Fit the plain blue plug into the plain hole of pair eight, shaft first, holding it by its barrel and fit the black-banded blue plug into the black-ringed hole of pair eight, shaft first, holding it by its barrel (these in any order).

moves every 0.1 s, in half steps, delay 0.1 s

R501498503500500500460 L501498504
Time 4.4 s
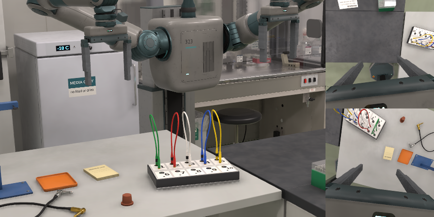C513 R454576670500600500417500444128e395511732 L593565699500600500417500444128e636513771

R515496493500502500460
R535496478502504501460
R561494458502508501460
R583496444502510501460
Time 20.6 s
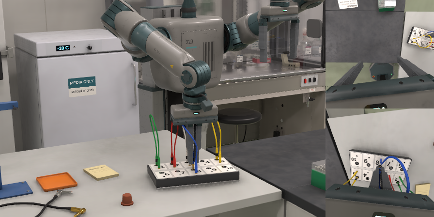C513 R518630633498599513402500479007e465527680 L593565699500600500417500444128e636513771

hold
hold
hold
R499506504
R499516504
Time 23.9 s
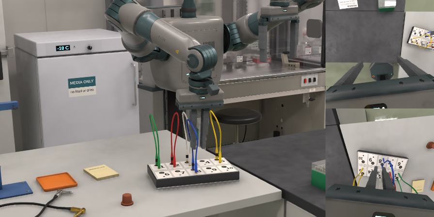C513 R521619631497599513402499479018e468522681 L593565699500600500417500444128e636513771

R541454504500500500522
R542440502
R539426498
R535412495e535490503
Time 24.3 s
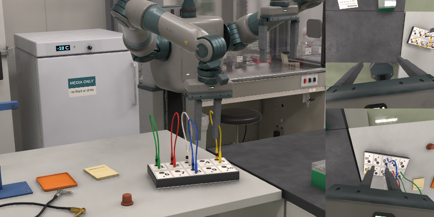C513 R528612631496599513402499479040e473520681 L593565699500600500417500444128e636513771

R530406493e531492502
R522410493e527496501
R515424494e525498500
R508450496e520504498
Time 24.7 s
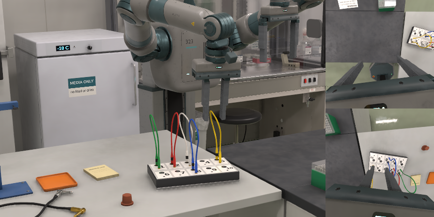C513 R533596630497599513402500479040e477517682 L593565699500600500417500444128e636512771

hold
R501490503
hold
hold
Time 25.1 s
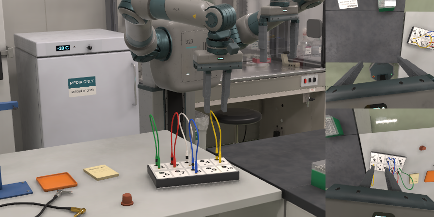C513 R534591629497599514402499479040e478516683 L593565699500600500417500444128e636512771

hold
hold
R501498503
hold
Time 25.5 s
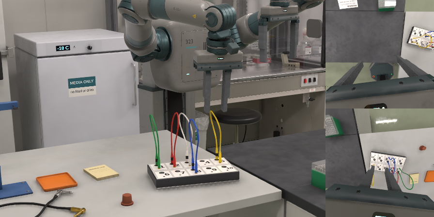C513 R534591629496599514402499479040e478516683 L593565699500600500417500444128e636512771

hold
hold
hold
hold
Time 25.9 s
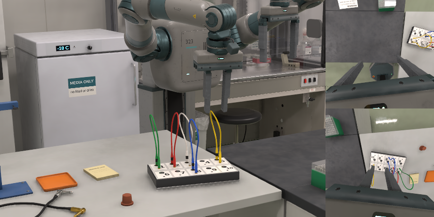C513 R534591629497599514402499479040e478516683 L593565699500600500417500444128e636512771

done
